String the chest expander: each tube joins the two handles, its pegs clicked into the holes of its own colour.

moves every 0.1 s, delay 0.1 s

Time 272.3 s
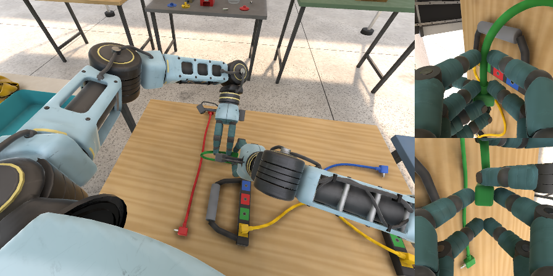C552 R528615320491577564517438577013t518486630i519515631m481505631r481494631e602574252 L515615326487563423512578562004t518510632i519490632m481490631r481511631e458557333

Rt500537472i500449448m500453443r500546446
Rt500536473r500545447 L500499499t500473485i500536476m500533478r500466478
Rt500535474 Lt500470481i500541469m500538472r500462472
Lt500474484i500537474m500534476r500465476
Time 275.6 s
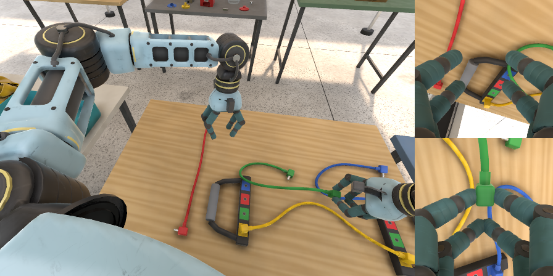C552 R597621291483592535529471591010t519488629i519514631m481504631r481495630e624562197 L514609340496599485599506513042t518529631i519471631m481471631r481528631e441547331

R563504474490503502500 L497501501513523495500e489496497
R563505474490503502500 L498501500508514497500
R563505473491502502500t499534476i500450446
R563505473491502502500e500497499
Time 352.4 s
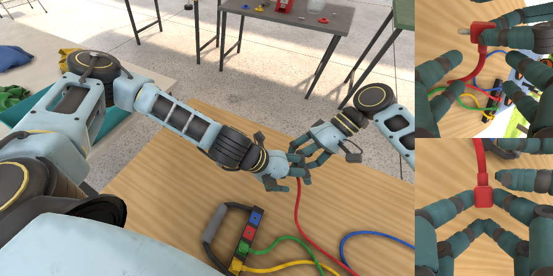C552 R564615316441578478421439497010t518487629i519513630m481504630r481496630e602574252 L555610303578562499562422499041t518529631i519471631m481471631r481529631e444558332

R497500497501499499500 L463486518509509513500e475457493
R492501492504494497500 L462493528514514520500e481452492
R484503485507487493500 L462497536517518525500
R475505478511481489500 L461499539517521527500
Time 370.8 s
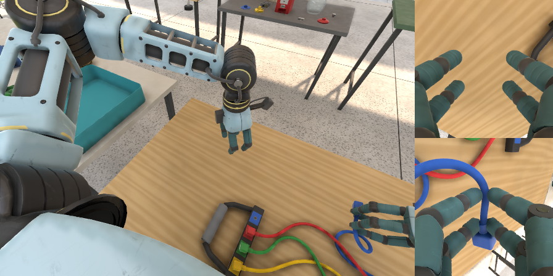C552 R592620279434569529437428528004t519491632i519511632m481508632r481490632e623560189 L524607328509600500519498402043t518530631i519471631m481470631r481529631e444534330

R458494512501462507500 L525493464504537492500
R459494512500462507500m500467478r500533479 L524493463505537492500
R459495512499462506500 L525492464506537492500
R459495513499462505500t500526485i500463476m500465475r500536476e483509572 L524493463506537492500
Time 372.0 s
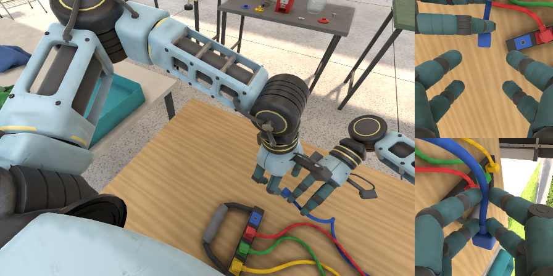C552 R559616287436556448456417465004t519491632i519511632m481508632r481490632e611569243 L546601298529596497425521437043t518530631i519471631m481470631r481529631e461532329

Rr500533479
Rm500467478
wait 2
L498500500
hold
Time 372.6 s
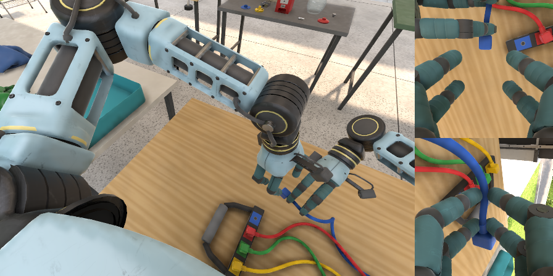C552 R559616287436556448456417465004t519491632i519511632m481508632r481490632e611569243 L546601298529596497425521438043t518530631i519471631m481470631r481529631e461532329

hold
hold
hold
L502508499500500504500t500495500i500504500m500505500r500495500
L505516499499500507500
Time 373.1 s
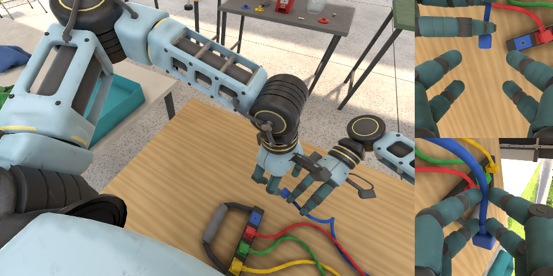C552 R559616287436556448456417465004t519491632i519511632m481508632r481490632e611569243 L545602298529596497424520438041t518528631i519471631m481471631r481528631e461533329

L508525499499500508500t500495500i500504500m500505500r500495500
R501500499500499501500 L509529498499501507500t500495500i500504500m500505500r500495500e527510498
L507527498499501505500t500496500i500504500m500505500r500495500
L505523498t500496500i500504500m500505500r500495500
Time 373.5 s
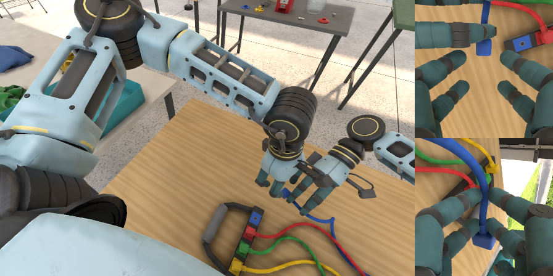C552 R559616287436556447457417465004t519491632i519511632m481508632r481490632e611569243 L548609298521598495423513438031t518522631i519476631m481477631r481523631e467535329

L503515498t500496500i500504500m500505500r500495500
R498499499 L501508499t500496500i500504500m500505500r500495500
Lt500496500i500504500m500505500r500495500
L499501499t500496500i500504500m500505500r500495500
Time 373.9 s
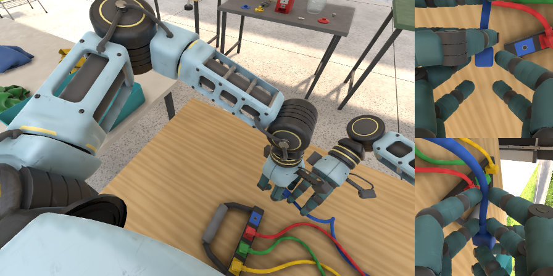C552 R559616287436556447457417465004t519491632i519511632m481508632r481490632e611569243 L549614298519598495422512438021t518518631i519480631m481483631r481517631e471537329

Lt500496500i500504500m500505500r500495500
Lt500495500i500504500m500505500r500495500
Lt500501500i500499500m500505500r500495500
Lm500505500r500495500
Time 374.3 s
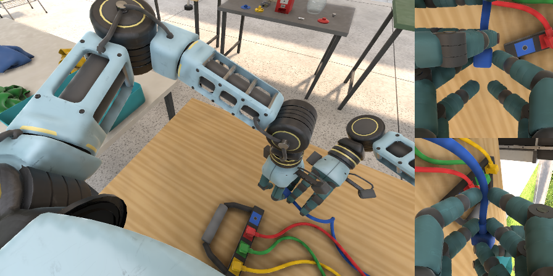C552 R559616287436556447457417465004t519491632i519511632m481508632r481490632e611569243 L549614298519598495422512438016t518514631i519482631m481489631r481510631e471537329

Lm500505500r500495500
Lm500505500r500495500
Lt500492497i500512496m500511495r500489495
Lt500475487i500535480m500532476r500468476
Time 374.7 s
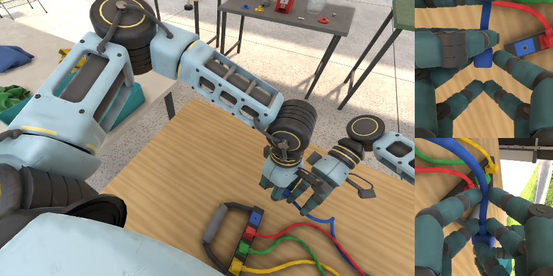C552 R559616287436556447457417465004t519491632i519511632m481508632r481490632e611569244 L549614298519598495422512438017t518516631i519482631m481493631r481507631e471537329

Lt500496498i500506498m500508496r500492496
Lt500482491i500529484m500530480r500471480
Lt500469479i500545463m500544457r500456457
Lt500464473i500549452m500547445r500453445
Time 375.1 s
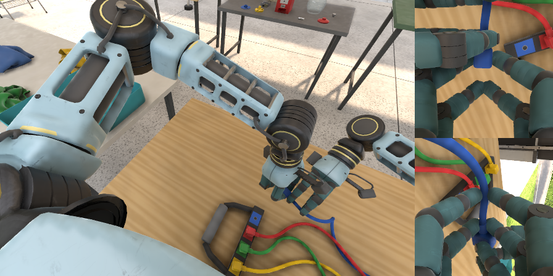C552 R559616287436556447457417465004t519491632i519511632m481508632r481490632e611569243 L549614298519598495422512438012t518513630i519485630m481495630r481505630e471537329

Rt500521489i500470482m500471482r500529483
Rt500505495i500487492m500489492r500512492
Rt500487499i500509499m500512499r500490499
Rt500481499i500517499m500520499r500482499 Lt500466475
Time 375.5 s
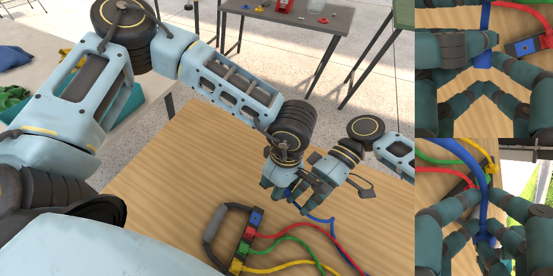C552 R559616287436556447457417465005t519490631i519511631m481509631r481489631e611569243 L549614298519598495422512438010t518512629i519485630m481496630r481504630e471537329

Rt500480500i500520500m500521500r500480500
Rt500489500i500512500m500516500r500488500
Rt500497500m500506500r500496500
Rt500501500m500501500
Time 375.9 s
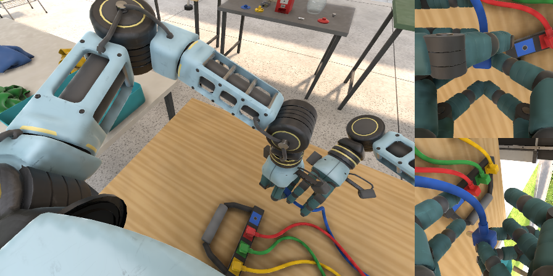C552 R559616287436556447457417465042t519470631i519528631m481530631r481471631e611569243 L549614298519598495422512438010t518512629i519485630m481496630r481504630e471537329

R500499499m500498500
R501499500
R505495503
R511489509
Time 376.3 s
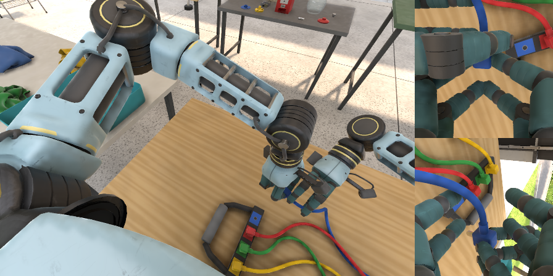C552 R559616288436556447457417465042t519471631i519529631m481529631r481471631e611569243 L549614298519598495422512438010t518512629i519485630m481496630r481504630e471537329

R517483513501500499500 L497501498500497500500i500549451
R523479516501500498500 L493504497499494499500
R529481509505500494500 L484510495497486497500
R535485496511500487500e516477484 L473517492495477496500
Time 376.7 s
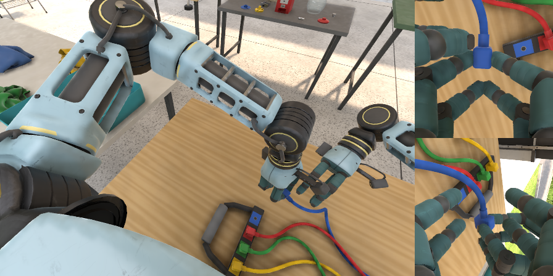C552 R565611292437557448456418464042t519471631i519529631m481529631r481471631e610567245 L548615297520598495425512435010t518512629i519485630m481496630r481504630e471537329

R539491481517500480500 L464522490493469495500
R542495469521500474500 L461525488492466494500
R544498463523500472500 L466522489492470494500
R545499460524500470500 L476516491494478496500
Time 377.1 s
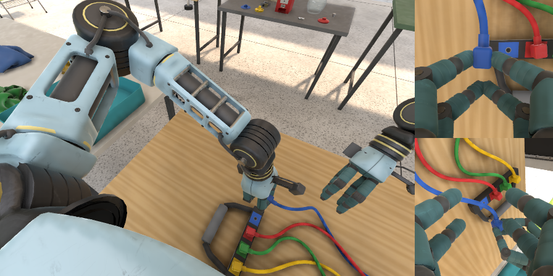C552 R579608286452578460440437451042t519471631i519529631m481529631r481471631e617559236 L537622295527596496451510413010t518512629i519485630m481496630r481504630e462540331

R545500460525500470500 L486510495496486498500
R546501460525500470500 L493505497
R541501463522500472500
R534501469518499477500
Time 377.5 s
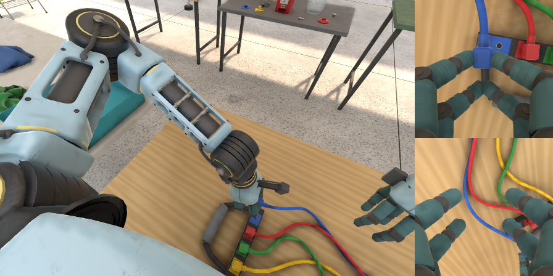C552 R596609273485598489424482438042t519471631i519529631m481529631r481471631e625554206 L533626293531595496466507406010t518512629i519485630m481496630r481504630e456543332

R522500478513499484500
R512500488507500491500
hold
R501499499500500498500
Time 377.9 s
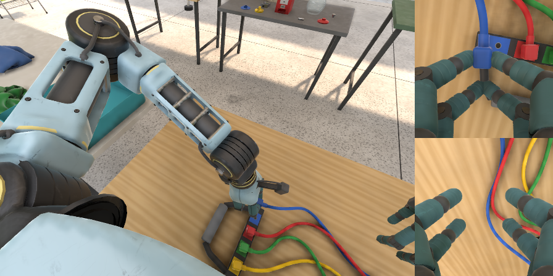C552 R603610268500600500423500437042t519471631i519529631m481529631r481471631e624554195 L533626293531595496466507406010t518512629i519485630m481496630r481504630e456543333

hold
Lt500466476i500549449
L499500498
L500505495500500501500
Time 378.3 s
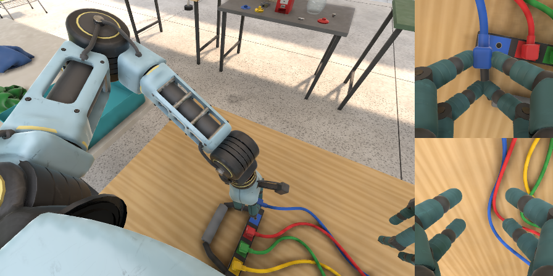C552 R603610268500600500423500436042t519471631i519529631m481529631r481471631e624553195 L533626293531595496466507406010t518512629i519485630m481496630r481504630e456543332

L500510490500499502500
L501517486501498503500
L501520484501498504500e526508499
L501520487
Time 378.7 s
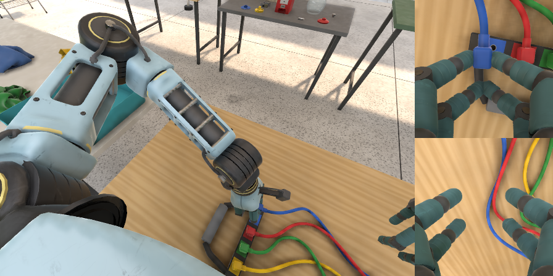C552 R603610268500600500423500436042t519471631i519529631m481529631r481471631e624553195 L533630290528596497467507406010t518512629i519485630m481496630r481504630e460545332

L500517492
L499514497
L498513499
L499513500
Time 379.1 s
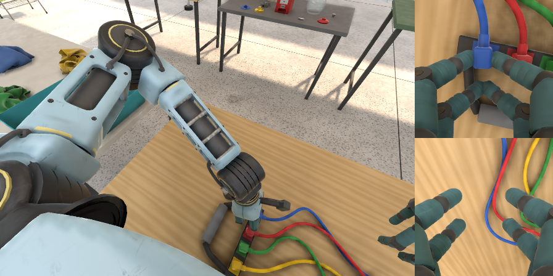C552 R603610268500600500423500436042t519471631i519529631m481529631r481471631e624553195 L533636288526597498467506406010t518512629i519485630m481496630r481504630e466548332

L499514499
L499515499
L499516500
L499515500t501465474i500548452
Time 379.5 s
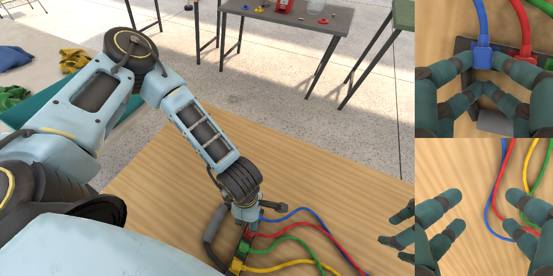C552 R603610268500600500423500436042t519471631i519529631m481529631r481471631e625554195 L534639288527596497467507406010t518512629i519486630m481496630r481504630e467550333

hold
L499507500
L499500500
L500495500
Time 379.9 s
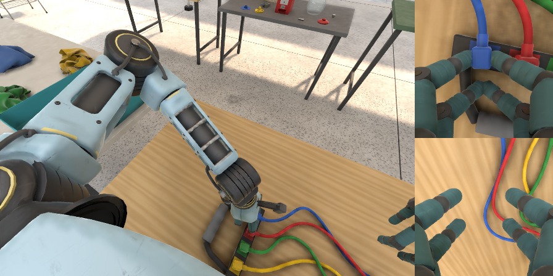C552 R603610268500600500423500436042t519471631i519529631m481529631r481471631e625554195 L534640288528596497467507406010t519511628i519485630m481496630r481504630e467551333

L500491500
L499491499
L499492499
hold
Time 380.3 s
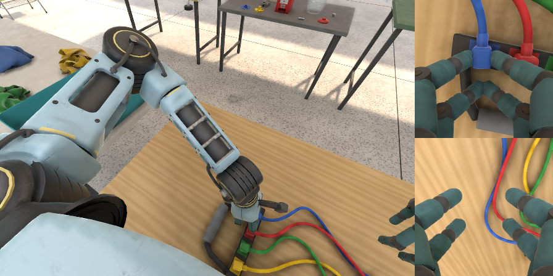C552 R603610268500600500423500436042t519471631i519529631m481529631r481471631e624553195 L533638288526596498467507406010t519511628i519485630m481496630r481504630e466550332

hold
hold
hold
L499502499t499474484i500540471m500539465r500461465
L498505499t500492497i500514495m500514493r500486493
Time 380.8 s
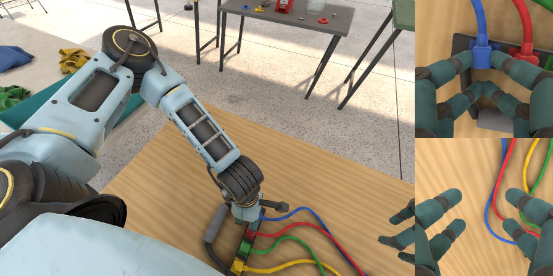C552 R603610268500600500423500436042t519471631i519529631m481529631r481471631e624553195 L533637288526596498467507406010t519511628i519485630m481496630r481504630e466550332

L498506499t500501500i500499500m500499500r500501500
L499504500t501503500i500497500m500497500r500503500
L499500500t500505500i500495500m500494500r500506500
L497495500t500508501i500494500m500488500r500512500
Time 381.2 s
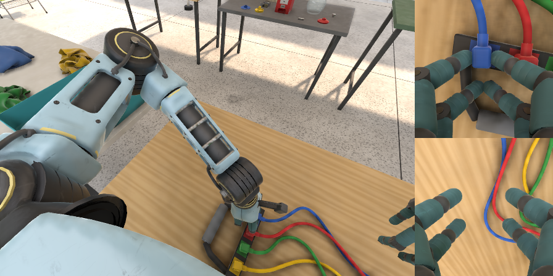C552 R603610268500600500423500436042t519471631i519529631m481529631r481471631e624553195 L533639288526597498467506406016t519514629i519482630m481493631r481507631e467551332

L495486500m500489500r500512500
L493478500t500502501i500500501m500492500
L493474500t500500501i500503500m500496500
L494476500i500503500e493482498
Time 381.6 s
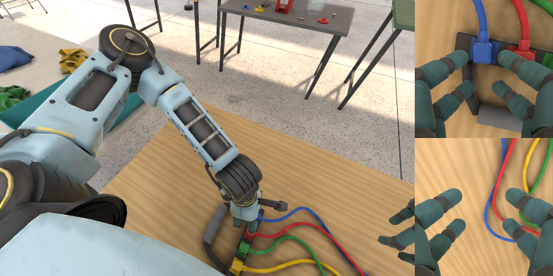C552 R603610268500600500423500436042t519471631i519529631m481529631r481471631e624554195 L532636288526596497467506406028t519521630i519477631m481482631r481518631e465549332

L496484500e495487499
L498491499m500499500
hold
hold
